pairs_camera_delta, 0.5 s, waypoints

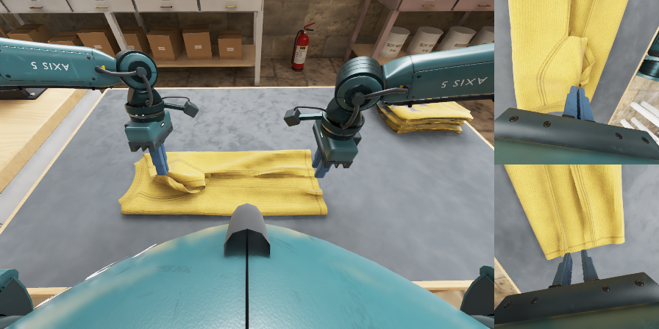R 166 9 464, 0 62 79, 0 -79 62, 18. L -196 9 464, 0 85 53, 1 53 -85, 2. Base. Head 0 52. Camera 1281, 0 -62 -79

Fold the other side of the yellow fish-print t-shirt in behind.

R: position x=+0 y=+0 z=+0 | L: position x=+0 y=+24 z=+6 grip=-1 | base forward=-1 left=+0 turn_left=+0.0
